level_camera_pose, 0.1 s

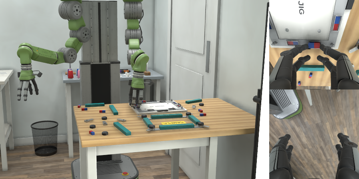R -604 436 1920, 0 100 0, -16 1 -99, 126, tips 18 -74 147, 18 74 147, -18 74 147, -18 -74 147. L 1 467 1846, -12 99 -3, 23 0 -97, 29, tips 18 22 147, 18 -23 147, -18 -18 146, -18 17 146. Base. Camera 509, 0 20 98, 100 0 0
R349609730500600500484501401126t500500500i500500500m500500500r500500500 L500617712488599497523500403029t500500500i500500500m500500500r500500500 B500500500

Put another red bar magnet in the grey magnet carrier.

L500617711488599497522500402013t500497499i500504499r500501500
